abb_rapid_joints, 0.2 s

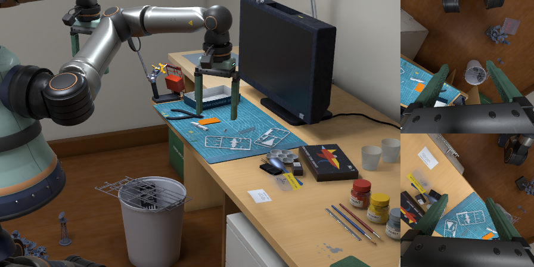R joints 109 -11 80 105 -111 -98 -98, 307 -478 166, 0 0 -100, 0 100 0, 80. L joints 116 -1 -90 72 115 -97 75, 406 -60 193, 0 0 -100, 0 100 0, 80. Torso joints 143. Camera -1091 -1053 780, 84 37 -41, 41 -91 0
T_ROB_R: MoveAbsJ [108.5,-10.6,79.5,105.1,-111.4,-98.1,-97.7], vmax, fine, tool0;
T_ROB_R: g_MoveTo 80.0;
T_ROB_L: MoveAbsJ [115.6,-0.9,-90.0,72.4,114.7,-97.2,74.9], vmax, fine, tool0;
T_ROB_L: g_MoveTo 80.0;
Set_torso [142.9];

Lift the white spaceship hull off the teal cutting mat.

T_ROB_R: MoveAbsJ [108.2,-11.8,80.6,105.0,-110.3,-97.9,-99.0], vmax, fine, tool0;
T_ROB_R: g_MoveTo 40.0;
T_ROB_L: MoveAbsJ [113.6,-3.1,-90.3,65.8,117.0,-98.6,77.6], vmax, fine, tool0;
T_ROB_L: g_MoveTo 40.0;
